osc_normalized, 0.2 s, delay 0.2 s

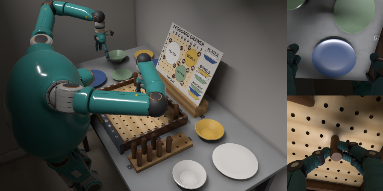R 400 -148 111, -1 0 -100, 26 -97 0, 14, tips 0 -16 144, 12 11 145, -12 18 146. L 374 316 166, 0 0 -100, 0 -100 0, 126, tips 0 75 145, 12 -74 147, -12 -74 147. Base. Camera -107 -1063 974, 38 69 -62, 87 -49 -2

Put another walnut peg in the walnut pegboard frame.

[0.000, 0.000, 0.024, 0.000, 0.000, 0.000, 0.65, 0.000, -0.020, 0.003, 0.000, 0.021, 0.002, 0.000, 0.025, 0.003, 0.000, 0.000, 0.000, 0.000, 0.000, 0.000, -1.00, 0.000, 0.000, 0.000, 0.000, 0.000, 0.000, 0.000, 0.000, 0.000, 0.000, 0.000, 0.000]
